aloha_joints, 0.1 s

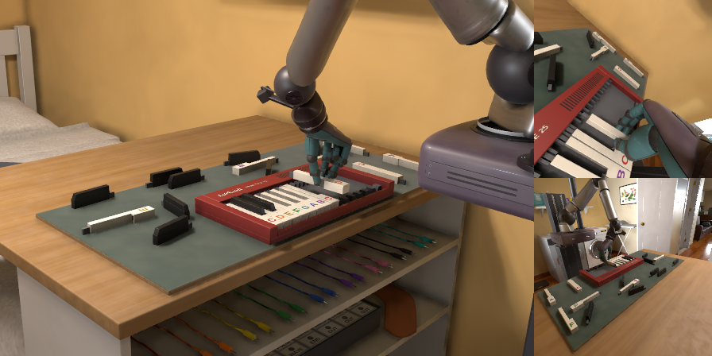R joints -53 50 -35 113 -11 41 124, 425 43 72, 0 0 -100, 0 -100 0, 8, tips 15 35 124, 24 58 126, 6 58 125, -10 43 56, -22 42 51. Torso joints 727. Base. Camera -356 1037 496, 65 -69 -32, -72 -69 3
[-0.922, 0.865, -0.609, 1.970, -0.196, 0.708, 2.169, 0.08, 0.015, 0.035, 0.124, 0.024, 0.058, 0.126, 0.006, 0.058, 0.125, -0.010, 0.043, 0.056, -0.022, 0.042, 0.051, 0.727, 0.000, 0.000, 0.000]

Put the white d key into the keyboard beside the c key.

[-0.915, 0.880, -0.600, 1.964, -0.194, 0.697, 2.172, 0.00, 0.017, 0.049, 0.120, 0.022, 0.050, 0.123, 0.006, 0.054, 0.123, -0.010, 0.043, 0.056, -0.022, 0.042, 0.051, 0.727, 0.000, 0.000, 0.000]
